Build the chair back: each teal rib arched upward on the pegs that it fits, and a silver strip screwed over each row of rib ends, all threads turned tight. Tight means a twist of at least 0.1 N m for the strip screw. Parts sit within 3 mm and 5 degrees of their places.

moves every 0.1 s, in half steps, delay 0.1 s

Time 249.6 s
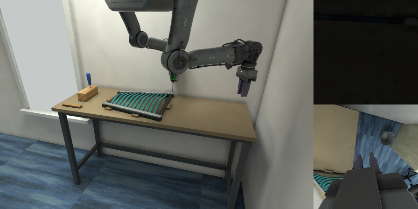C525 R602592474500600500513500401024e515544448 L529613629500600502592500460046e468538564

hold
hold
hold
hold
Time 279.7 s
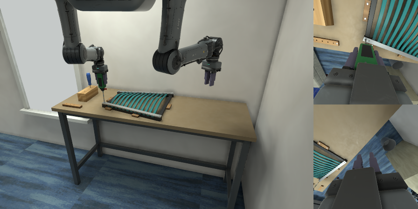C525 R570592511500600500560500420024e507544445 L400615580501600505596500474046e399546488

hold
hold
hold
hold
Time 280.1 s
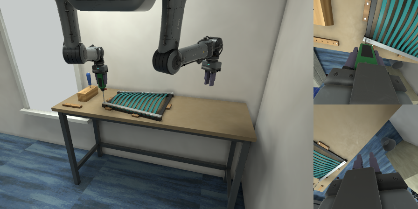C525 R570592511500600500560500420024e507544445 L400615580501600505596500474046e399546488

hold
hold
hold
hold
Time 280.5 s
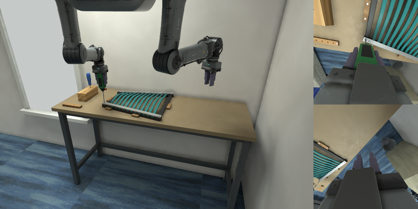C525 R570592511500600500560500420024e507544445 L400616580501600505596500474046e399546488

hold
L501506499
hold
L501508499
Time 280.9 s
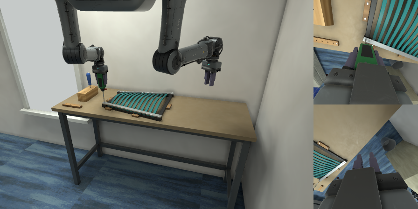C525 R570592511500600500560500420024e507544445 L400616580501600505596500474046e399546488

hold
hold
L500508497
hold
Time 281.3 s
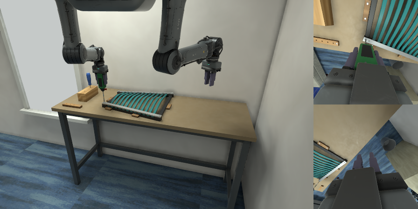C525 R570592511500600500560500420024e507544445 L400616580501600505597500474046e399546488

L501508499
hold
hold
L500510497
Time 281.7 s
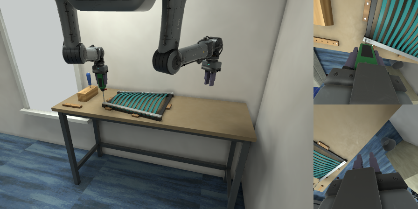C525 R570592511500600500560500420024e507544445 L400616580501600505597500474046e399546488

hold
hold
hold
L501510499
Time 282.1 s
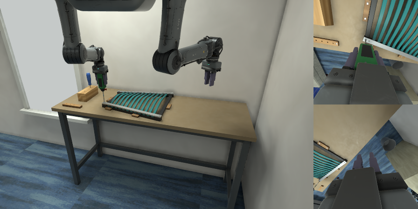C525 R570592511500600500560500420024e507544445 L400616580501600505596500474046e399546488

hold
hold
L500510497
hold
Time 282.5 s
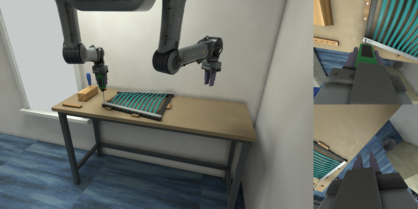C525 R570592511500600500560500420024e507544445 L400616580501600505597500474046e399546488

hold
L501510499
L501510499
hold
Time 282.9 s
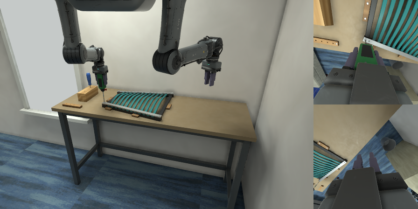C525 R570592511500600500560500420024e507544445 L400616580501600505597500474046e399546488

L500512497
hold
hold
hold
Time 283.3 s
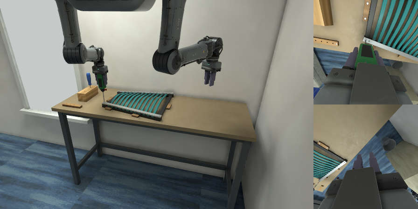C525 R570592511500600500560500420024e507544445 L400617580501600505597500474046e399546488

hold
hold
hold
hold
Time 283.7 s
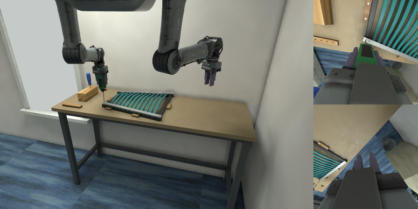C525 R570592511500600500560500420024e507544445 L400617580501600505597500476046e399546488

L500506497500504500500
L500502497501500501500
L501498499501496501500
L500496500500494500500
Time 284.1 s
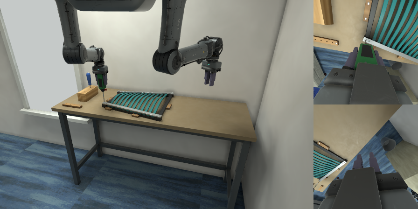C525 R570592511500600500560500420024e507544445 L400617580501600505597500476046e399546488

L500492500
L500484500
L496458501
L487432510
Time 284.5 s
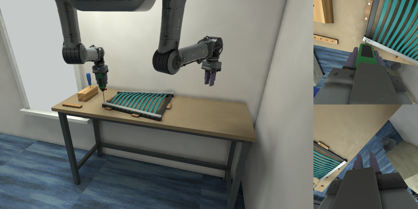C525 R570592511500600500560500420024e507544445 L400615580501600505598500479046e399546487

L462442530
L435466551500502500500
L418482562500504500500
L414494563
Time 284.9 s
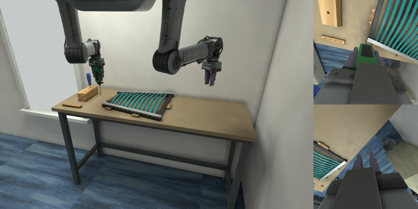C525 R570592511500600500560500420024e507544445 L392604586501600505598500478046e400546493

L415498562500502500500
L416496563501504501500
L415496565501504501500
L415498562
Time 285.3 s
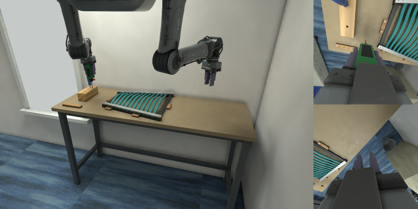C525 R570592511500600500560500420024e507544445 L373604600501600505597500476046e395543510

L421496559503502500500
L432496551501504501500
L455496531500502500500
L480498514
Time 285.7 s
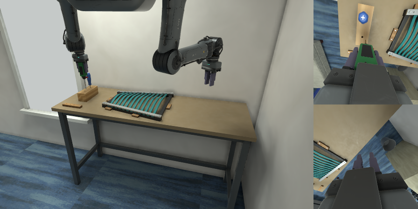C525 R570592511500600500560500420024e507544445 L356604613501600505596500474046e385536526

L496500504
hold
hold
hold
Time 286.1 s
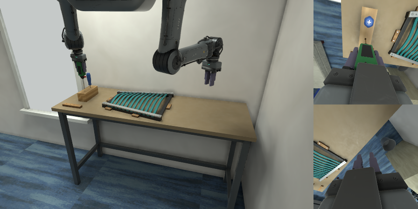C525 R570592511500600500560500420024e507544445 L353604615502600505596500473046e383535528

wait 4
L501498501
hold
L500498500
hold
L500504500
L500512500
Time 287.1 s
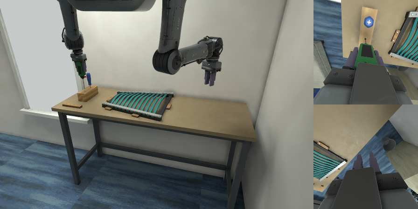C525 R570592511500600500560500420024e507544445 L353604615502600505596500473046e384535528

L500524500
L499534501
L499542501
L500546500
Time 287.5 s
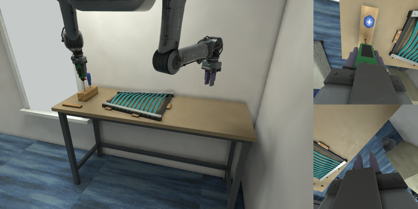C525 R570592511500600500560500420024e507544445 L353609615502600505596500473046e383534529

L500548497
L500542500
L500532500
L500524500
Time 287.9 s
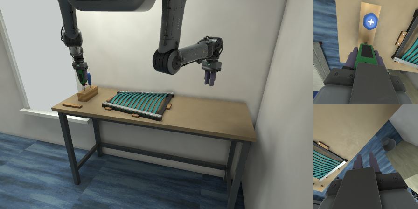C525 R570592511500600500560500420024e507544445 L353620615502600506596500473046e381532533

L500514500
hold
hold
L500500500500500500524
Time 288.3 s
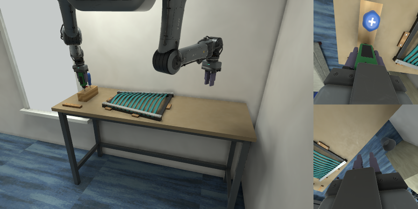C525 R570592511500600500560500420024e507544445 L353624615502600506596500473046e380530535

hold
hold
hold
hold
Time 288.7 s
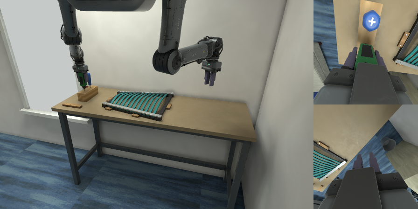C525 R570592511500600500560500420024e507544445 L353624615502600506596500473057e380530535

hold
hold
hold
L500468500
L500432500
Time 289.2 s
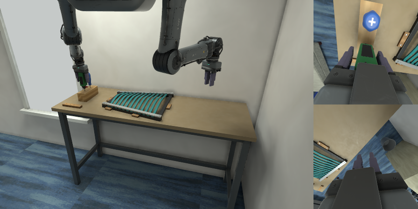C525 R570592511500600500560500420024e507544445 L353624615502600506596500473070e380530535

L500414500
L500408500
L499414499
L500430500
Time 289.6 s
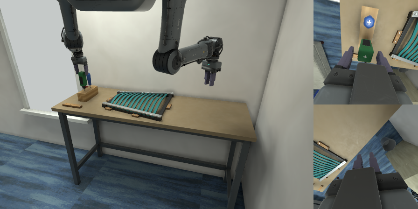C525 R570592511500600500560500420024e507544445 L353606615501600506596500473070e383535528

L500460500
L500486500
hold
hold
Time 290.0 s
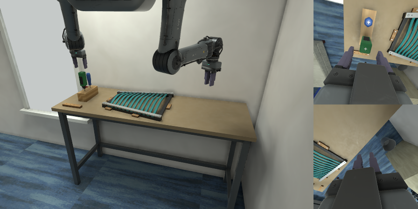C525 R570592511500600500560500420024e507544445 L353596615502600506596500474070e385536527

hold
hold
hold
hold
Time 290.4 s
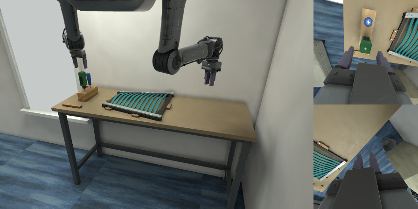C525 R570592511500600500560500420024e507544445 L353596615502600506596500473070e385536527

hold
hold
hold
hold
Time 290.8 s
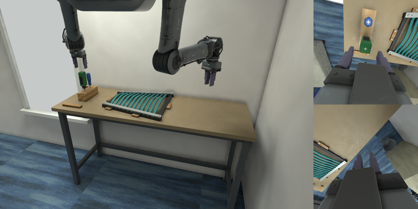C525 R570592511500600500560500420024e507544445 L353596615502600506596500473070e385536527

done
